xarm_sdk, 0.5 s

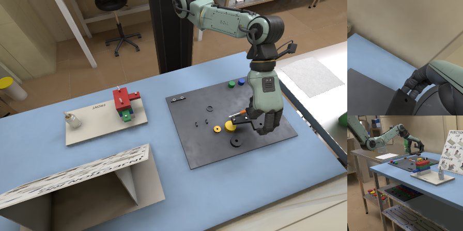R 574 436 78, 1 0 -100, 95 31 1, 79, tips 19 6 149, 31 104 150, 9 105 150, -13 50 68. Base. Camera 936 246 600, -51 -14 -85, -20 98 -4
arm.set_servo_cartesian([574.3, 435.8, 77.5, 179.3, 0.0, 107.9])
arm.set_gripper_position(585)
arm.move_thumb(19.4, 6.0, 148.9)
arm.move_index(30.9, 104.2, 149.9)
arm.move_middle(8.5, 104.6, 149.8)
arm.move_ring(-13.3, 50.2, 68.1)
base.move(0.0, 0.0, 0.0)

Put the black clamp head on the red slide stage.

arm.set_servo_cartesian([579.4, 323.7, 117.3, 179.9, 0.4, 110.7])
arm.set_gripper_position(478)
arm.move_thumb(20.4, 28.9, 147.9)
arm.move_index(30.0, 91.7, 149.8)
arm.move_middle(8.3, 93.2, 148.5)
arm.move_ring(-14.3, 51.5, 67.7)
